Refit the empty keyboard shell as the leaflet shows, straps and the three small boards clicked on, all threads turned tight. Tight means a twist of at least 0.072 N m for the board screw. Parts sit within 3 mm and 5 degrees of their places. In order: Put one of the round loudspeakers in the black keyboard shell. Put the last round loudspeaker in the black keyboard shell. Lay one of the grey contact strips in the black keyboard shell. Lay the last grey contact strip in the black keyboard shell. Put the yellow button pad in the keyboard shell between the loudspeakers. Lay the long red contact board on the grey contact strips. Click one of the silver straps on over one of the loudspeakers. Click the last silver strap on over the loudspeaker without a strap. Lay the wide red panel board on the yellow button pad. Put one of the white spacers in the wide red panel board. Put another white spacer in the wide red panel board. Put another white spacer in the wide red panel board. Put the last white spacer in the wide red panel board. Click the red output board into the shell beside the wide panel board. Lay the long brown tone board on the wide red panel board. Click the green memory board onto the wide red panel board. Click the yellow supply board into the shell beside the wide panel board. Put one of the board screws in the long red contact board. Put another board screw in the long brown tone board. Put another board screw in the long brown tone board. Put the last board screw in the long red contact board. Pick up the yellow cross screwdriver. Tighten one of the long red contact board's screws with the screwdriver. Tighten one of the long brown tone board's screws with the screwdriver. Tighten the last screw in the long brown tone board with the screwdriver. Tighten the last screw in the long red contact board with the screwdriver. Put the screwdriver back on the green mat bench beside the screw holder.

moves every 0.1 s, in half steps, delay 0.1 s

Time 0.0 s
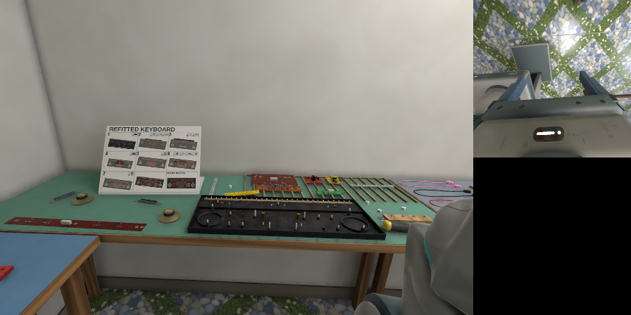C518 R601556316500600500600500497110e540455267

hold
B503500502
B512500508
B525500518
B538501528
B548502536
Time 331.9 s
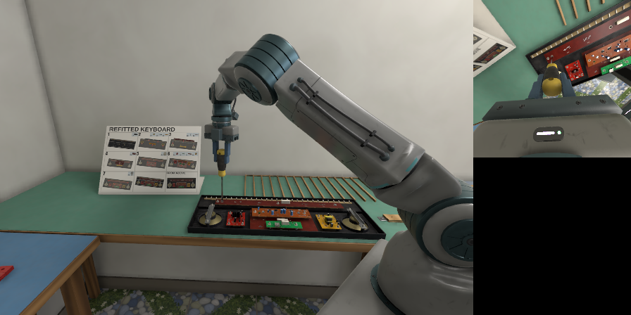C518 R488567444499600499579500439031e512495360

R497508499498628501500e473530488
R496508499497626499500e476530491
R498508501496626501500e477530493
R497508499496628501500e477530493
R497508499498628501500e479530492
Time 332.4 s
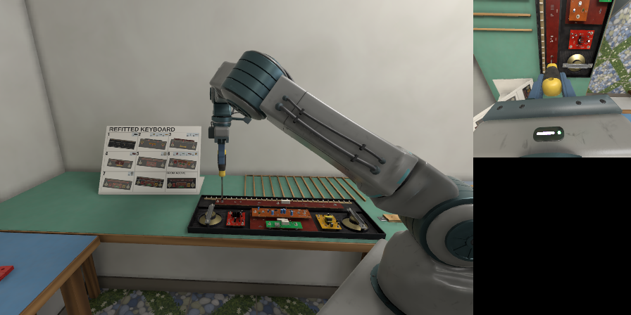C518 R488567445498600501482501402031e506502357

R497508499497626499500e479532494
R497508499496626501500e480532496
R499508498496618501500e482530497
R499498498498578501500
R497490497498526501500
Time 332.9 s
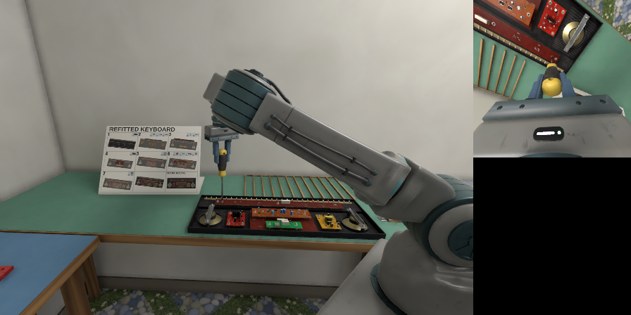C518 R488567445499600503409501459031e502508356

R497488497498460501500
R497490499499408503500
R500496500501380502500e519472507
R500498500500374500500
R499500498502374499500
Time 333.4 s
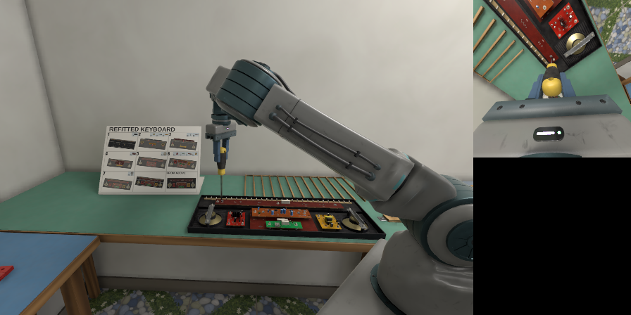C518 R488566445498600501458500409031e506503357

R499498498503374501500e519472507
R501498497501374502500
R501498497500374500500
R502498499502374499500e520476510
R502498499502374499500
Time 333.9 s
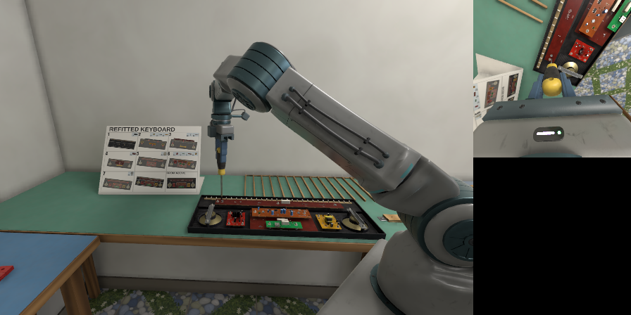C518 R488566444498600499561500421031e511496359

R501500497502374499500
R502498499500374500500e523478512
R504498499500374500500
R503498501500374500500
R503500501502374499500e524480511
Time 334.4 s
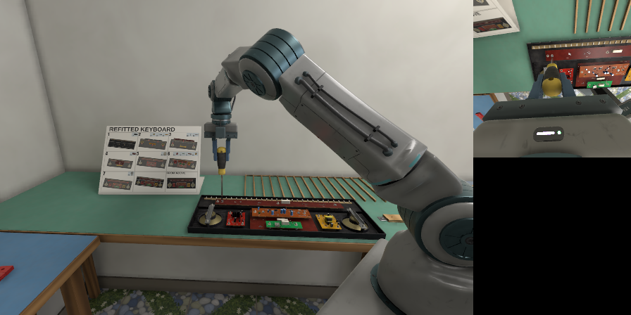C518 R488566444501600498598500518031e517490363

R503498501502374499500
R502500499500374500500
R503498501500374500500e524482511
R503498503500374500500
R501498502502374499500
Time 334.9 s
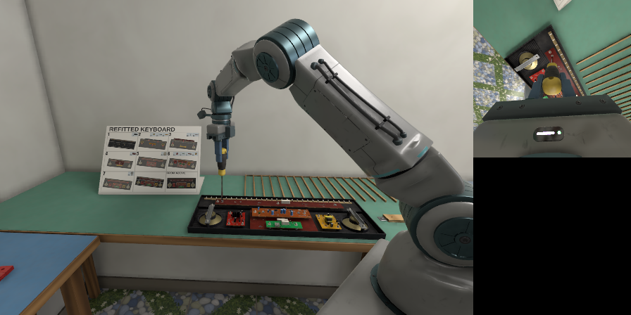C518 R489566444502600499529500596031e523486366

R501498502502374499500
R501498504502382499500e523486512
R501500502500422500500
hold
hold
